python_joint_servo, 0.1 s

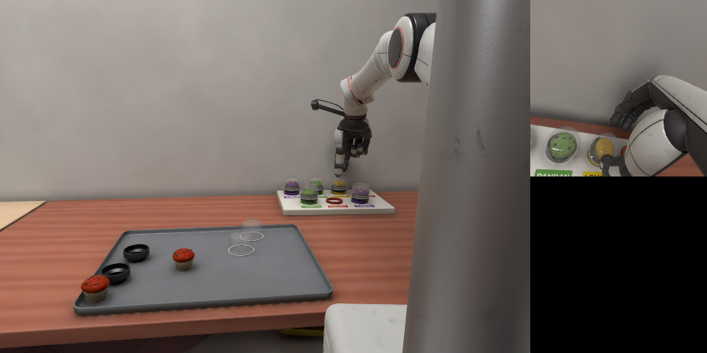R joints -2 61 43 -22 42 15, 955 32 908, 9 9 -99, 96 -27 6, 53, tips 22 29 177, 34 103 178, 9 104 178, -14 57 94, -30 56 84. Torso joints 491. Base. Camera -215 249 1143, 97 2 -22, 3 -100 0
arm.servo_j([-0.032, 1.065, 0.747, -0.377, 0.730, 0.264])
arm.gripper.move(0.053)
arm.move_thumb(0.022, 0.029, 0.177)
arm.move_index(0.034, 0.103, 0.178)
arm.move_middle(0.009, 0.104, 0.178)
arm.move_ring(-0.014, 0.057, 0.094)
arm.move_little(-0.030, 0.056, 0.084)
torso.move(0.491)
base.move(0.000, 0.000, 0.000)

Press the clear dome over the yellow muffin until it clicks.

arm.servo_j([-0.028, 1.057, 0.764, -0.354, 0.714, 0.268])
arm.move_ring(-0.014, 0.058, 0.094)
arm.move_little(-0.030, 0.055, 0.085)
